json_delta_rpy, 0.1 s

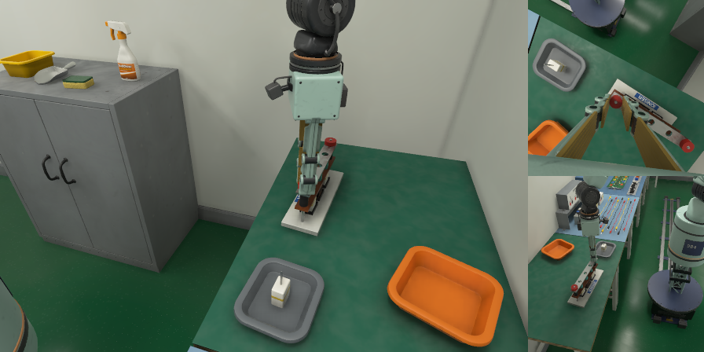R 478 -574 135, 0 -1 -100, 95 32 0, 30. Base. Camera -114 -667 543, 79 25 -56, 30 -95 0

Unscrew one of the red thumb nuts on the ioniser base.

{"arm": {"rotation": {"roll": 0.0, "pitch": 0.0, "yaw": 0.6}, "grip": 0.25}}
